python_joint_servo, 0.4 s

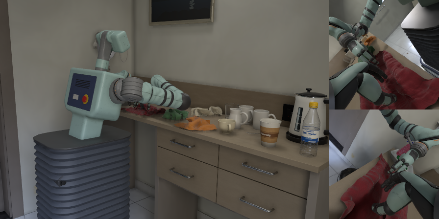R joints 82 32 -53 102 104 -81 14, 460 79 879, 0 3 -100, 1 100 3, 41, tips 13 13 104, 18 66 105, 4 66 105. L joints 56 75 -32 115 134 -85 -17, 458 207 879, 0 0 -100, -2 100 0, 41, tips 12 -12 105, 18 -66 106, 3 -66 105. Torso joints 146. Base. Camera -797 -1386 1259, 68 70 -20, 72 -70 2
right.servo_j([1.437, 0.550, -0.919, 1.777, 1.821, -1.421, 0.252])
right.gripper.move(0.041)
right.move_thumb(0.013, 0.013, 0.104)
right.move_index(0.018, 0.066, 0.105)
right.move_middle(0.004, 0.066, 0.105)
left.servo_j([0.976, 1.302, -0.551, 1.999, 2.332, -1.492, -0.303])
left.gripper.move(0.041)
left.move_thumb(0.012, -0.012, 0.105)
left.move_index(0.018, -0.066, 0.106)
left.move_middle(0.003, -0.066, 0.105)
torso.move(0.146)
base.move(0.000, 0.000, 0.000)

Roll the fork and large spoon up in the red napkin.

right.servo_j([1.434, 0.575, -0.941, 1.890, 1.776, -1.411, 0.368])
right.gripper.move(0.040)
right.move_thumb(0.012, 0.013, 0.104)
left.servo_j([0.877, 1.398, -0.485, 2.092, 2.351, -1.430, -0.323])
left.move_thumb(0.013, -0.012, 0.105)
left.move_index(0.018, -0.066, 0.105)
left.move_middle(0.003, -0.067, 0.105)
